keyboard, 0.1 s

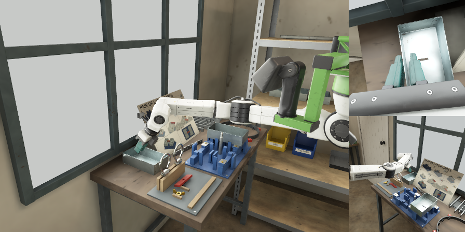R -146 534 1024, -44 85 29, 55 0 83, 16. Base. Camera 630, 1 34 94, 100 -2 0

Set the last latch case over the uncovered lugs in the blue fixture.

> a4 f6 s2
